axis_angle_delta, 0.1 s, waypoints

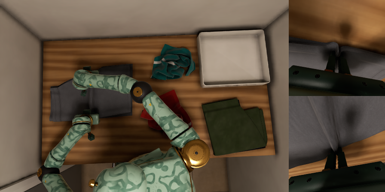R 679 -10 823, 35 -17 -92, 44 90 1, 7. L 477 90 821, 26 -12 -96, 43 90 1, 10. Base. Camera 283 -121 2025, 12 -6 -99, -47 -88 0

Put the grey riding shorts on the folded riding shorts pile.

right position: -0.2 0.0 2.0; rotation: 0.15 0.67 0.73 0.5; gripper: 0.5
left position: -0.2 0.1 1.7; rotation: -0.03 0.92 -0.40 0.3; gripper: 0.6
base: 0.0 0.0 0.0
